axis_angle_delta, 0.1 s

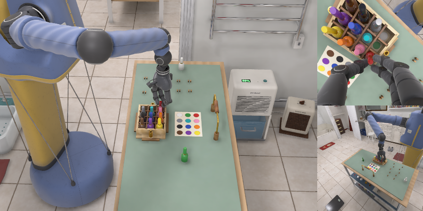R 670 -89 90, -1 2 -100, -77 64 2, 7, tips 0 -15 177, 15 16 179, -15 12 177. Base. Camera 1113 -1448 1309, -24 71 -66, 95 32 0

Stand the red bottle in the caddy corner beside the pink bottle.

position: 0.0 0.0 0.2; gripper: 1.2; thumb: 0.0 -0.3 0.0; index: 0.0 0.3 0.0; middle: 0.0 0.3 0.0
base: 0.0 0.0 0.0
